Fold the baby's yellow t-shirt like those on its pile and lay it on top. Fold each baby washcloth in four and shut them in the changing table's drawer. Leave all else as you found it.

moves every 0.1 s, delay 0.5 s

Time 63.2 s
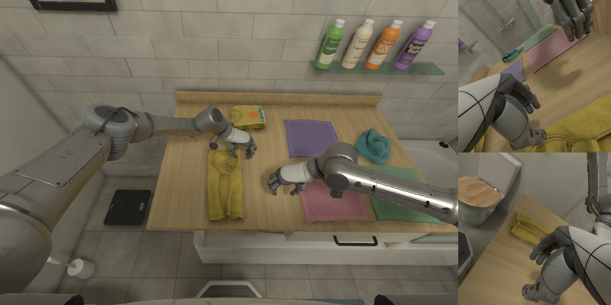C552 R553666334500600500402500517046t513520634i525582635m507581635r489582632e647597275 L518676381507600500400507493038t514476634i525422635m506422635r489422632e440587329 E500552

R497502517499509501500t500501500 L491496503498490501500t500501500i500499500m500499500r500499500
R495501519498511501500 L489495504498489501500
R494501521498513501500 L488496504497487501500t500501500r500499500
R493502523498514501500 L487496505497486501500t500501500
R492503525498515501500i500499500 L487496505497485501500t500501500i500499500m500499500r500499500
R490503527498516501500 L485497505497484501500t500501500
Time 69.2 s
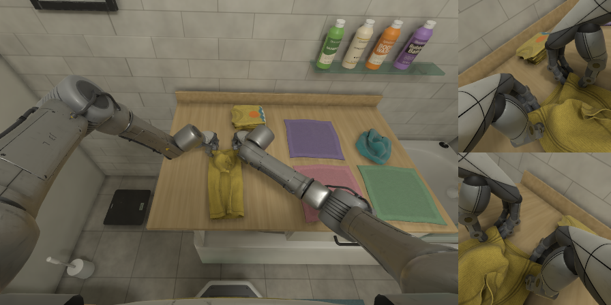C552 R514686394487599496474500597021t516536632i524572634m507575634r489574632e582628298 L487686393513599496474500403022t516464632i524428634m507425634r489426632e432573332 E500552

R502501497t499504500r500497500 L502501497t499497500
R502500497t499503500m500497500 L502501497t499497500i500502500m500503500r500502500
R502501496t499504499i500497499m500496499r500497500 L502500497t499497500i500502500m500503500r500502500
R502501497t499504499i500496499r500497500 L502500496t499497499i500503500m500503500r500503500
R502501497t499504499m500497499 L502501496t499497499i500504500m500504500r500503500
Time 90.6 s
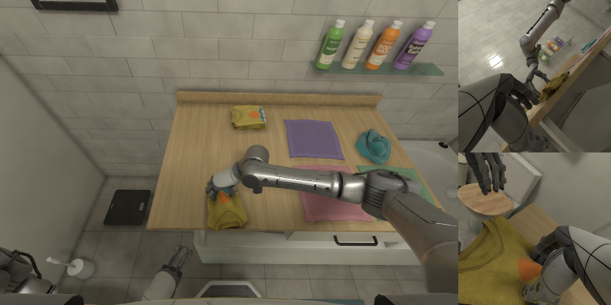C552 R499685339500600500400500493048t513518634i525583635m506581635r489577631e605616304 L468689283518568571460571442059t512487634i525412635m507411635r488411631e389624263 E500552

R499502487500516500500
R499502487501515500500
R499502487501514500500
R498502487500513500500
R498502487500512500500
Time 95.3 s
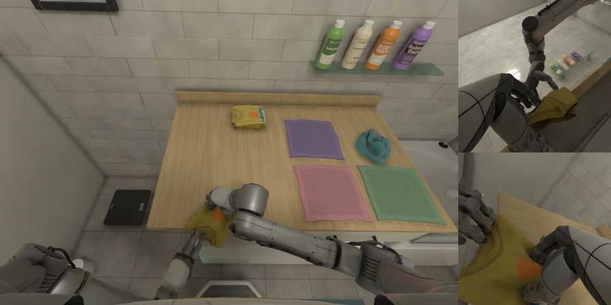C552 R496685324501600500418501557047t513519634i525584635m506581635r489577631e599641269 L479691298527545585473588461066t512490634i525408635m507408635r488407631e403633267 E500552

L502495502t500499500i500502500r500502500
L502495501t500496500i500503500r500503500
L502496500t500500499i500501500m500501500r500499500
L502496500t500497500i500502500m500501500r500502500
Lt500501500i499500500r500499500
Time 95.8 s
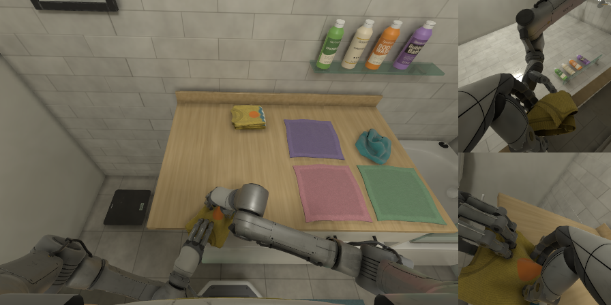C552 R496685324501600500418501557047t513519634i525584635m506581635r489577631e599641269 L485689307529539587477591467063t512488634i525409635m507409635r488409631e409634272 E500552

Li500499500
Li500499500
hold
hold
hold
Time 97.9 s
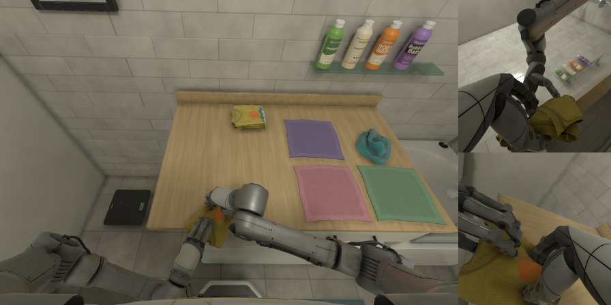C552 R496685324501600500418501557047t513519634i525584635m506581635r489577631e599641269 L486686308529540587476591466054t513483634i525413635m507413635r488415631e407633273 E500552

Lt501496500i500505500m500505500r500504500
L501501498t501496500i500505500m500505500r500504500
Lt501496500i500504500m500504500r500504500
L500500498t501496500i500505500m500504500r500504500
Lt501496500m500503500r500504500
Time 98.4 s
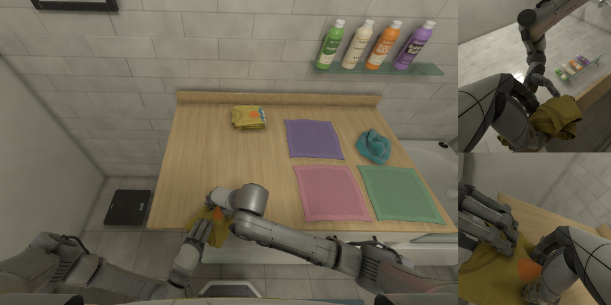C552 R496685324501600500418501557047t513519634i525584635m506581635r489577631e599641269 L485686307529541587476591466042t514479634i525420635m506420635r489420631e407633273 E500552

Lt501496500i500504500m500504500r500504500
L501501499t501496500i500504500m500504500
L501501498499500501500t501496500i500505500m500504500r500504500
L500502498t501496500m500504500r500504500
L500503498t501495500i500504500m500504500r500504500
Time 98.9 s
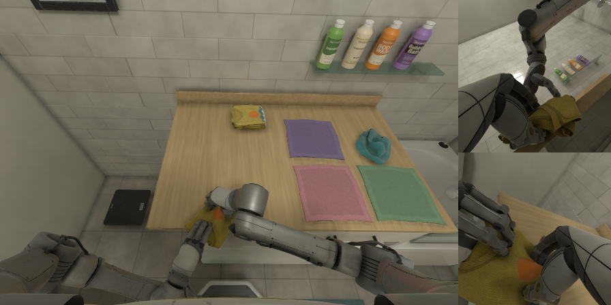C552 R496685324501600500418501557047t513519634i525584635m506581635r489577631e599641269 L485686307529541587476591466029t515473634i525427635m506427635r489427631e406633273 E500552

L500503498i500504500m500504500r500503500
L501503498t501495500i500505500m500504500r500504500
L500503499t501495500m500504500r500504500
L500504498t500496499i500504499m500502499r500505500
Lt501490497i499508497m500504498r500507500
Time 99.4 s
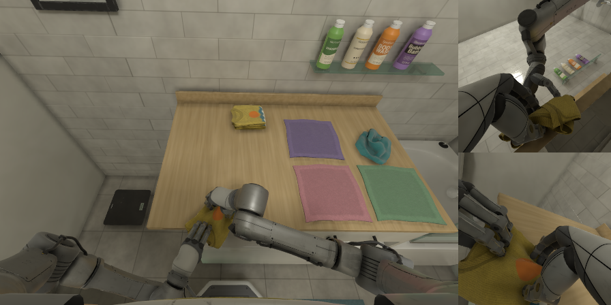C552 R496685324501600500418501557047t513519634i525584635m506581635r489577631e599641269 L485686307529542586475590465018t516467634i525433636m506433636r489433631e406632273 E500552

L501503498499500500500t502483494i498511496m500506497r500506500
Lt502482494i498511496m500507498
Lt501484495
Lt501484495
Lt501484494
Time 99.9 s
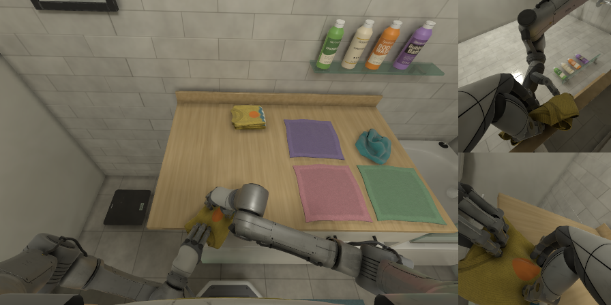C552 R496685324501600500418501557047t513519634i525584635m506581635r489577631e599641269 L484687306529542586475590465009t516463634i525437636m506437636r489439631e406633272 E500552

Lt501484494i498512496
Lt501484494r500502500
Lt501484494
Lt501484494
Lt501484494r500502499
Lt501484494
Lt501484494
Lt501484494
R502499500 Lt501484494
R504489501m500501500r500503500 Lt501484494
R506480502t500499500i500501500m500503500r500507500 Lt501484494
R509475504500501501500t499497500i500502500m500505500r500509500 Lt501483494
R515476506500503500500r500507500 Lt502483494
R523478507500505500500e498495513 Lt502483494
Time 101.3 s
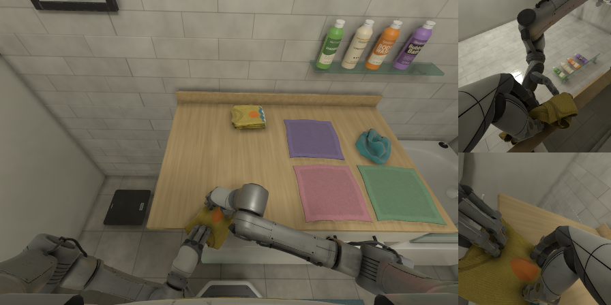C552 R496685324501600500418501557047t513519634i525584635m506581635r489577631e599641269 L484688306529542586475590464006t517460634i524438636m507439636r488443632e406633272 E500552

R531479509500506500500i500501500 Lt502483494
R541480511500507500500 Lt502483494
R549482511500508500500 Lt502483494
R553484511500508500500 Lt502483494
R554485510500508500500 Lt502483494
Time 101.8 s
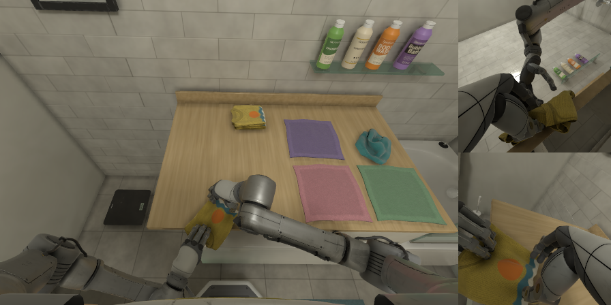C552 R501674326501600500420501559053t513516634i525585635m506586635r489586631e602639271 L484688306529542586475590464006t517461634i524438636m507439636r488444632e406633272 E500552

R553485509500509500500 Lt502483494
R552486507500510500500 Lt502483494
R551487505499510499500 Lt502483494
R551488504499510499500 Lt502483494
R551489503500510500500 Lt502483494
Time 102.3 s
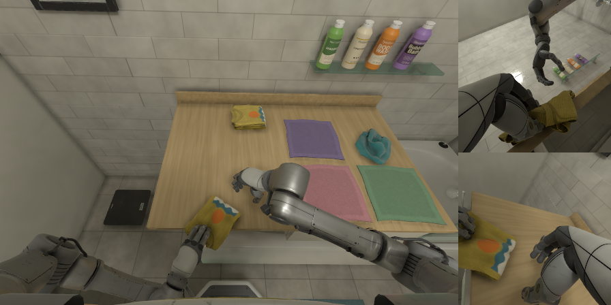C552 R522664332500600500428500569054t513516634i525586635m506586635r489587631e617632269 L484688306529542586475590464006t517461634i524438636m507439636r488444632e406633272 E500552

R550490502500509500500 Lt502483494
R547492500500508500500 Lt502483494
R544494499500508499500 Lt502483494
R540496499500507499500 Lt502483494
R537496498500507500500 Lt502483494
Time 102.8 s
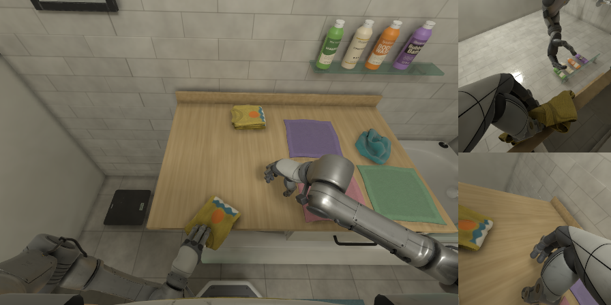C552 R548656335500600500441500581054t513516634i525586635m506586635r489587631e634623260 L484688306529542586475590464006t517461634i524438636m507439636r488444632e406633272 E500552

R533498498500506500500 Lt502483494
R527499498500505500500 Lt502483494
R515500499 Lt502483494
Lt502483494
Lt502483494
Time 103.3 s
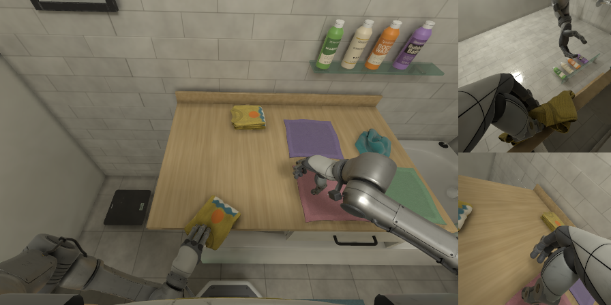C552 R570651336500600500453500588054t513516634i525586635m506586635r489587631e646612249 L484688306529542586475590464006t517461634i524438636m507439636r488444632e405633272 E500552

R501502499 Lt502483494
Lt502483494
Lt502483494e485498483
Lt502483494e479500468
Lt502483494i499511496e478501459
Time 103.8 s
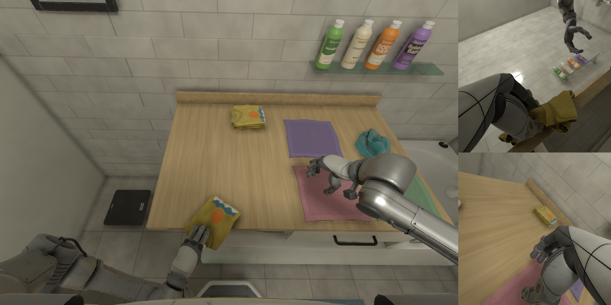C552 R578650335500600500458500591054t513516634i525586635m506586635r489587631e650607244 L484688306529542586475590464006t517461634i524438636m507439636r488444632e405633272 E500552

Lt502483494e481500459
Lt502483494e484500459
Lt502483494e487500460
Lt502483494e490500460
Lt502483494e492499460
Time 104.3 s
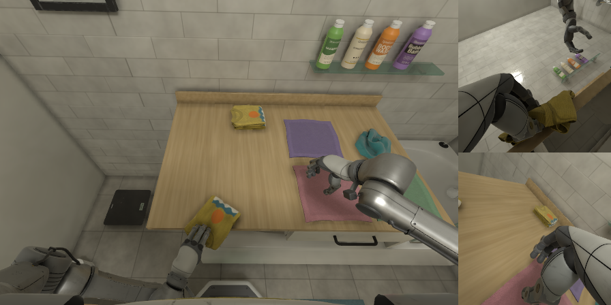C552 R578650335500600500458500591054t513516634i525586635m506586635r489587631e650607243 L484688306529542586475590464006t517461634i524438636m507439636r488444632e403634266 E500552

L501499499t502483494e492497468
L501494499499500501500t502483494
L502489500t502483494
L502485502499500501500t501483494
L503482502499500501500t501484494e482488495
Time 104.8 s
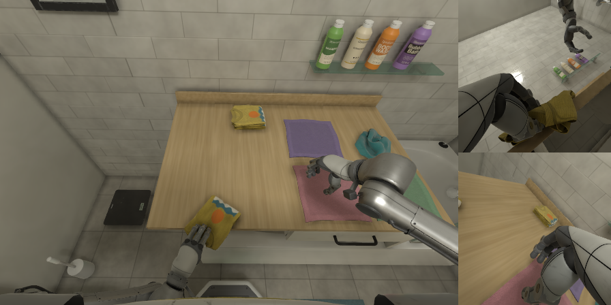C552 R578650335500600500458500591054t513516634i525586635m506586635r489587631e650607244 L484688306529542586475590464006t517461634i525439636m507439636r488444632e400636246 E500552

L504479502498500501500t501484494e482487491
L505477503497500502500t501484494
L505474507496500503500t501484494
L506472509495500504500t501484494
L506470512495500504500t501484494
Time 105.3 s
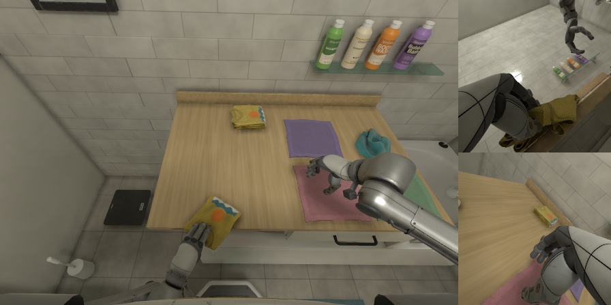C552 R578650335500600500458500591054t513516634i525586635m506586635r489587631e650607244 L484683307528544585474589463005t517460634i525439636m507439636r488444632e398636237 E500552

L505470515495500504500t501484494
L502471518495500504500t501484494
L500472522494501504500t501484494
L498473527494501504500t501484494
L498473533495501504500t501484494
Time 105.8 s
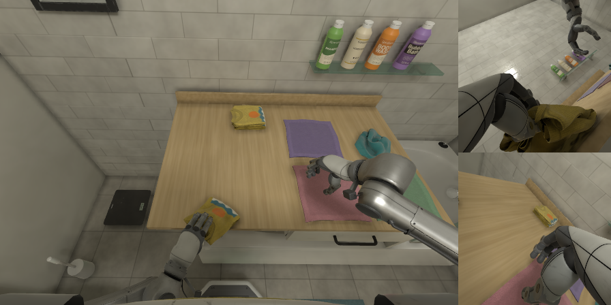C552 R578650335500600500458500591054t513516634i525586635m506586635r489587631e650607244 L486670310526552582469584456005t517460634i525439636m507439636r488444632e394633233 E500552

L498475536495501505500t501483494
L498478538495504505500t501483494e478481532
L497481540495507505500t501483494e471472542
L497484542495509505500t502483494e468465547
L497486544495511505500t502483494e470460547
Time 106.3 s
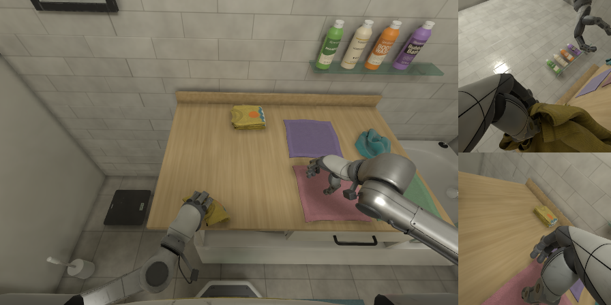C552 R578650335500600500458500591054t513516634i525586635m506586635r489587631e650607244 L486656322523562575463577448005t517461634i525439636m507439636r488444632e392631234 E500552

L499487544495512505500t501483494e473457545
L500489544495512505500t501483494
L502491541495512505500t501483494
L503493538496512504500t501483494
L505495535498513502500t501483494
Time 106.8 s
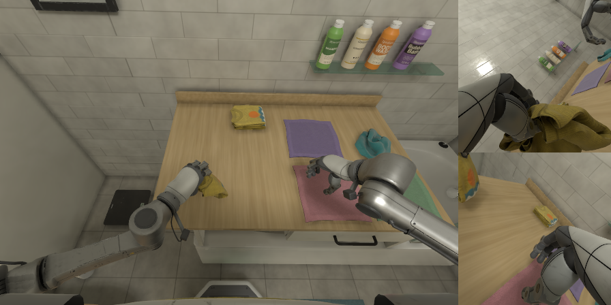C552 R578650335500600500458500591054t513516634i525586635m506586635r489587631e650607244 L484647342525571566450568446005t517461634i525439636m507439636r489444632e386625254 E500552

L506497532500513500500t501483494
L507499529500512498500t501483494
L508499527501512498500t501484494
L510500524501511498500t501484494
L511499522501510498500t501484494
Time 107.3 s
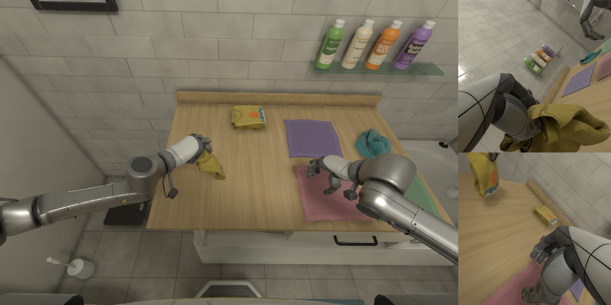C552 R578650335500600500458500591054t513516634i525586635m506586635r489587631e650607243 L483643362531578554434559454005t517461634i525439636m507439636r488444632e381606281 E500552

L512500520501509498500t501484494
L512500518501509498500t501484494
L511500515501508498500t501484495
L510499513500507499500t501484495
L508500511500506499500t501484494
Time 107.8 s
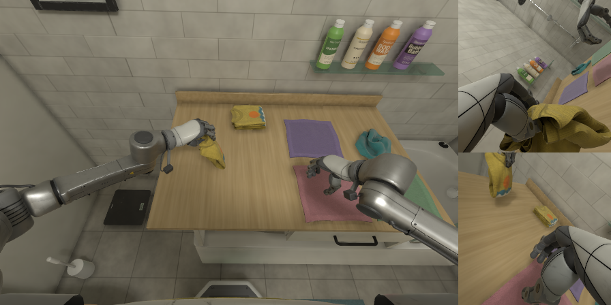C552 R578650335500600500458500591054t513516634i525586635m506586635r489587631e650607243 L486643376544577547427561469005t517460634i525439636m507439636r489445632e388608288 E500552

L508500508500505499500t501484494
L506500505t501484494m499506497r500501500
L504500502t501484494
Lt501484494e497505493
Lt501484494
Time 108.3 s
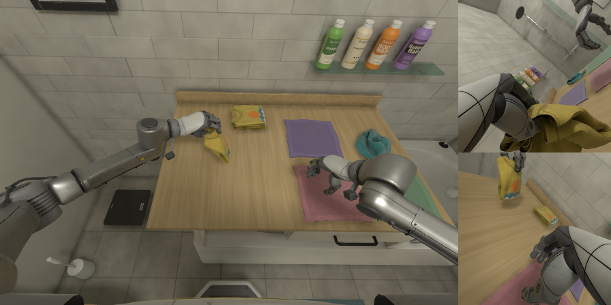C552 R578650335500600500458500591054t513516634i525586635m506586635r489587631e650607243 L491643385553575540425564481005t517460634i525439636m507439636r488445632e397612295 E500552

Lt501484494
L502500499501501500500t501484494
Lt501484494
Lt501484494
Lt501484494
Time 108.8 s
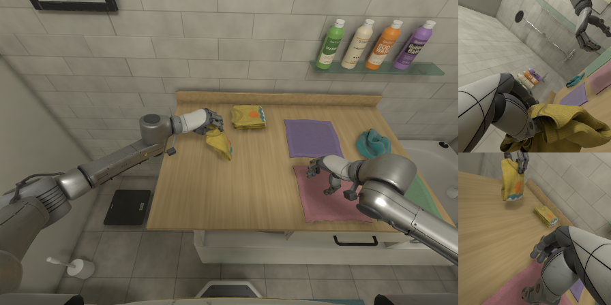C552 R578650335500600500458500591054t513516634i525586635m506586635r489587631e650607243 L493643387555574539425564483005t517460634i525439636m506439636r488445632e401612297 E500552

Lt501484494
Lt501484494
Lt501484494
Lt501484494
Lt501484494
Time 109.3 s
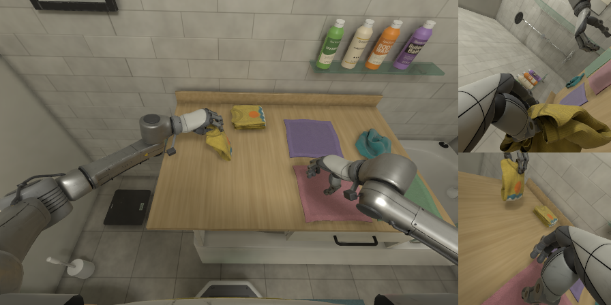C552 R578650335500600500458500591054t513516634i525586635m506586635r489587631e650607243 L493643387556573539425565485005t517460634i525439636m506439636r488445632e402613297 E500552

Lt501484494
Lt501484494
Lt501484494
Lt501484494
Lt501484494
Lt501484494
L501500499t501484494
L500500499t501484494
L499500499t501484494 B500500498
L498501498499499501500t501484494 B500500497
L497501497t501484494 B501500495
L495500497500499501500t501484494 B501500494
L493500497500498500500t501484494 B501501493
L492500497500498500500t501484494 B501501492
L491500496500498500500t501484494 B502501490
L490500495500498500500t501484494 B502500489
L489501495500498500500t501484494 B502500488
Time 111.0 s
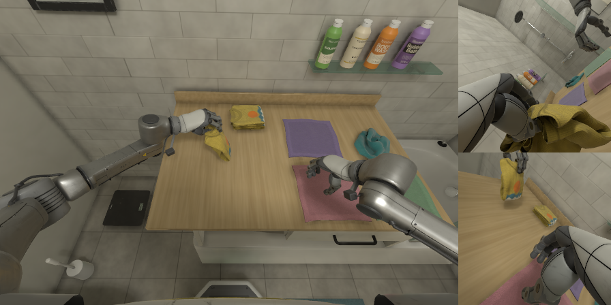C552 R578650335500600500458500591054t513516634i525586635m506586635r489587631e650607243 L491643387555574539425564483005t517460634i525439636m506439636r488445632e400612297 E500552

L487501494500498500500t501484494 B502500487
L486500494500497501500t501484494 B502501485
L484500493500497501500t501484494 B503501484
L483500493500497500500t501484494 B503501483
L482501492500496500500t501484494 B503501482
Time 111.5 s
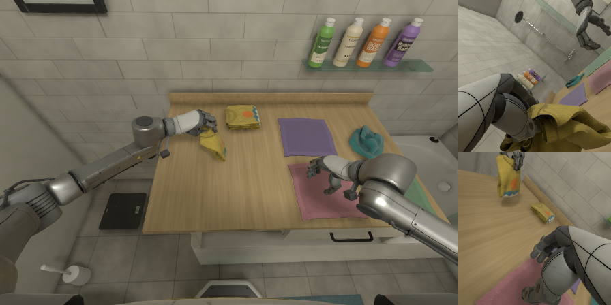C552 R578650335500600500458500591054t513516634i525586635m506586635r489587631e650607243 L486643386554574541426564481005t517460634i525439636m506439636r488445632e397613293 E500552

L481501492500496500500t501484494 B503501481
L481500490500496500500t501484494 B503501480
L480500490500496500500t501484494 B503501480
L480500489500496500500t501484494 B503501479
L478500488500496501500t501484494 B504501478
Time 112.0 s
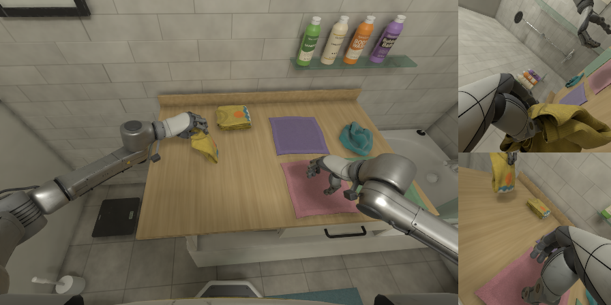C552 R578650335500600500458500591054t513516634i525586635m506586635r489587631e650607243 L478643383552574543427564477005t517460634i525439636m506439636r488445632e391612287 E500552

L478500488500495501500t501484494 B504501477
L478500488500495500500t501484494 B504501476
L477501487500495500500t501484494 B503501475
L477501486500495500500t501484494 B504501475
L477500484500495500500t501484494 B504501475
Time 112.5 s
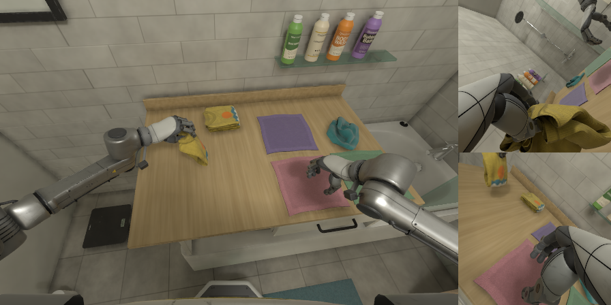C552 R578650335500600500458500591054t513516634i525586635m506586635r489587631e650607243 L467643378549574547429565472005t517460634i525439636m506439636r488445632e384612278 E500552

L477500484500495500500t501484494 B504501475
L476501485500495501500t501484494 B504501474
L477501484500495501500t501484494 B504501473
L477500483499495500500t501484494 B504501473
L477500482499495500500t501484494 B504501473
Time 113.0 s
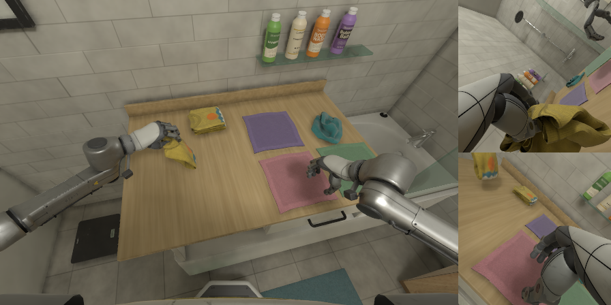C552 R578650335500600500458500591054t513516634i525586635m506586635r489587631e650607243 L454643372544574551432565466005t517460633i525439636m506439636r488445632e378611266 E500552

L477500481500495500500t501484494 B504501474
L478501481500495501500t501484494 B504502474
L478501481500495501500t501484494 B504502474
L479500481500495500500t501484494 B505501473
L479501481500495500500t501484494 B504501474
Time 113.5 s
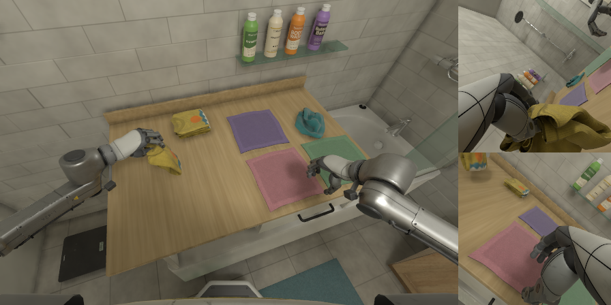C552 R578650335500600500458500591054t513516634i525586635m506586635r489587631e650607243 L441643365539574555435565460005t517460633i525439636m506439636r488445632e373610252 E500552

L481501481500495500500t501484494 B504501474
L481501481500495501500t501484494 B504501475
L481500479500495500500t501484494 B504501475
L482500480500495500500t501484494 B504501475
L483501480500495500500t501484494 B504501476
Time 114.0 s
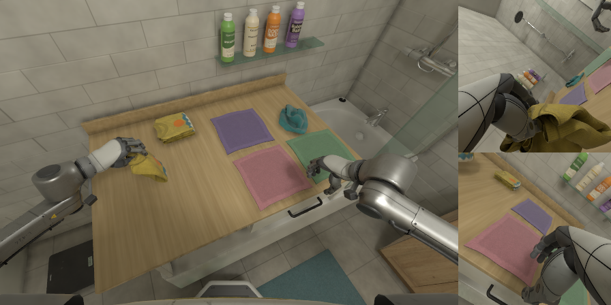C552 R578650335500600500458500591054t513516634i525586635m506586635r489587631e650607243 L428643355534574558439564454005t517460633i525439636m506439636r488445632e371608237 E500552

L483501481500495501500t501484494 B504501477
L484501483500495501500t501484494 B504501478
L484502484500496500500t501484494 B504500479
L484503485499496500500t501484494 B504500480
L484504487499496500500t501484494e509501476 B503500480
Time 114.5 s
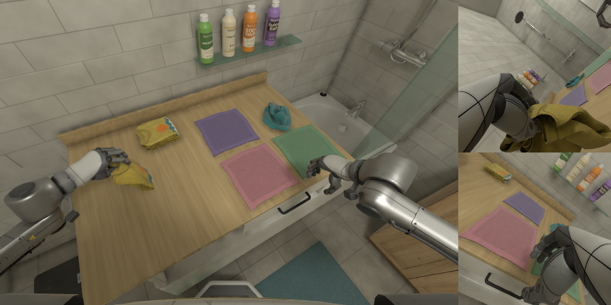C552 R578650335500600500458500591054t513516634i525586635m506586635r489587631e650607244 L417643346529574561444565449005t517460633i525439636m506439636r488445632e371607222 E500552

L486503488499496500500t501484494 B503501481
L486503488500496500500t501484494 B503501482
L487503488500496500500t501484494 B503501483
L488503489500497500500t501484494 B502501483
L490501489499497500500t501484494 B502501484
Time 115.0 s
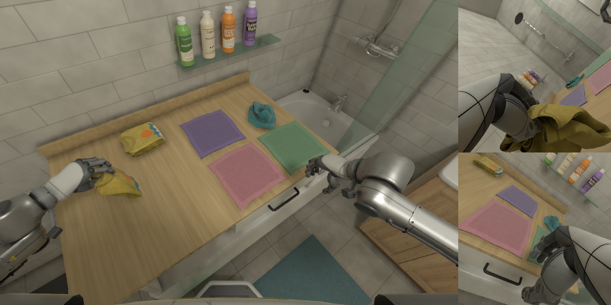C552 R576650337500600501458499591054t513516634i525586635m506586635r489587631e647608248 L406642338523574563448565444005t517460633i525439636m506439636r488445632e370606212 E500552

L492501489499497500500t501484494 B502501485
L494501490t501484494 B502501487
L495501491500498500500t501484494 B501501489
L495501492500498501500t501484494 B501501490
L496501493500498501500t501484494 B501501491
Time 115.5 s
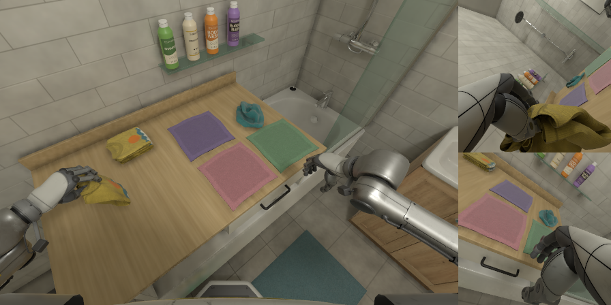C552 R574650339500600500458500591054t513516634i525586635m506586635r489587631e644609251 L397643332519574565451565441005t517460633i525439636m506439636r488445632e373606205 E500552

L497501495t501484494 B501500492
L498501496500499500500t501484494 B501500494
L499501497500499500500t501484494 B501500495
L500501499t501484494 B501501496
L499501500t501484494
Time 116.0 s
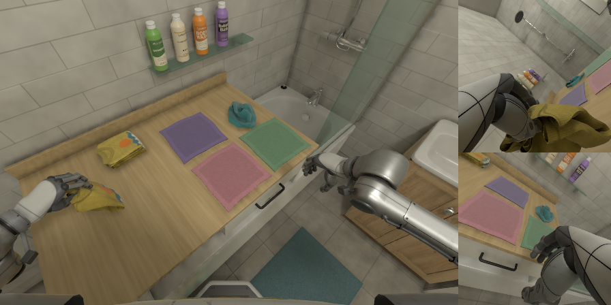C552 R574650339500600500458500591054t513516634i525586635m506586635r489587631e644609251 L393643326516574565454564439005t517460633i525439636m506439636r488445632e375604198 E500552

Lt501484494
L501501501t501484494
Lt501484494
Lt501484494
Lt501484494
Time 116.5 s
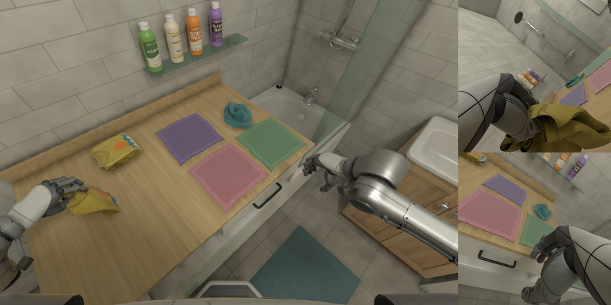C552 R574650339500600500458500591054t513516634i525586635m506586635r489587631e644609252 L391643323515574566455564438005t517460633i525439636m506439636r488445632e376604195 E500552

Lt501484494
Lt501484494
Lt501484494
Lt501484494
Lt501484494
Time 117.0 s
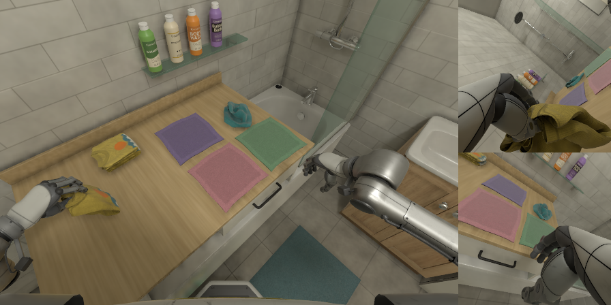C552 R574650339500600500458500591054t513516634i525586635m506586635r489587631e644609252 L391643323515574566455564438005t517460633i525439636m506439636r488445632e376604195 E500552

R502501501 Lt501484494
Lt501484494
Lt501484494
Lt501484494
R501503502 L501500501t501484494
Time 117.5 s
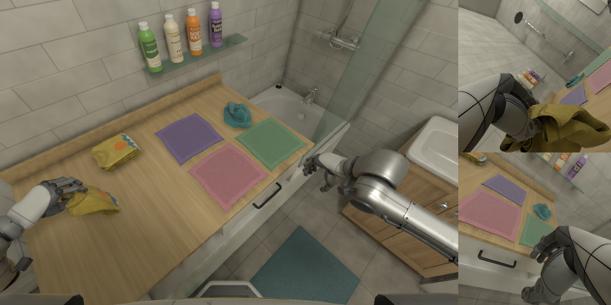C552 R574650339500600500458500591054t513516634i525586635m506586635r489587631e645609252 L391643323515574566455564438005t517460633i525439636m506439636r488445632e376604195 E500552

R501505502 Lt501484494
R501508501e497510499 Lt501484494e502502492
R502511501e498514498 Lt501484494e500504492
R502514501e498517499 L502500502t501484494e499505492
R501517502e498518499 Lt501484494e498505492
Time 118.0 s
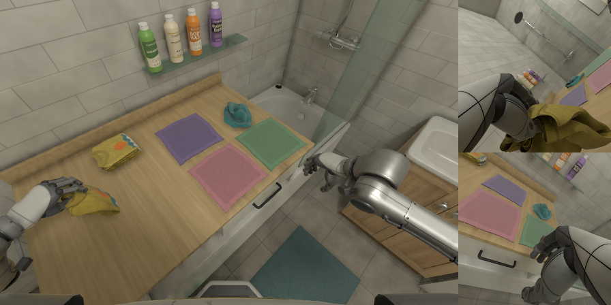C552 R574649339500600500458500591054t513516634i525586635m506586635r489587631e645608252 L391643323515574566455564438005t517460633i525439636m506439636r488445632e376604195 E500552

R501520501e497521499 Lt501484494e498506491
R501521501e498524499 Lt501484494e497506491
R501522501e498525499 Lt501484494e497507491
R501524501e498525499 Lt501484494e497507491
R501525501e497525499 Lt501484494e498508491
